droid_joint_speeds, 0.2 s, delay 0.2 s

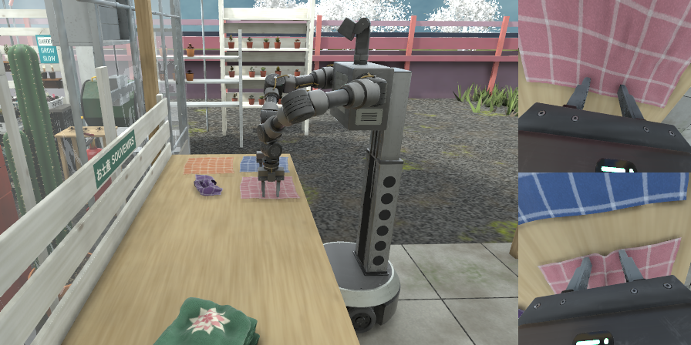R joints 87 -12 -123 77 -58 4 92, 475 40 816, 0 0 -100, -100 1 0, 51. L joints 89 33 -124 102 -56 -8 -113, 477 267 816, 0 0 -100, -100 1 0, 50. Torso joints 772. Base. Camera 604 1750 1486, -5 -93 -36, -100 5 0

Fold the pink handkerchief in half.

[-0.02, 0.00, -0.01, 0.00, 0.01, -0.01, 0.00, 0.54, -0.01, 0.00, 0.00, 0.00, 0.00, 0.00, 0.00, 0.54, 0.000, 0.000, 0.000, 0.00]
